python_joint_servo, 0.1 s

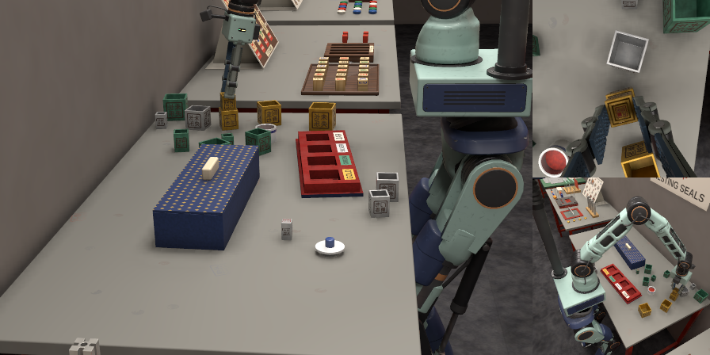R joints 18 39 -11 101 27 35 -66, 535 -205 104, 19 6 -98, 32 -95 0, 33. Torso joints 389. Base. Camera 212 1762 614, 11 -93 -35, -99 -11 -3
arm.servo_j([0.312, 0.683, -0.191, 1.767, 0.468, 0.603, -1.157])
arm.gripper.move(0.033)
torso.move(0.389)
base.move(0.000, 0.000, 0.000)

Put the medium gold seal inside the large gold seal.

arm.servo_j([0.320, 0.700, -0.181, 1.768, 0.475, 0.585, -1.167])
arm.gripper.move(0.000)
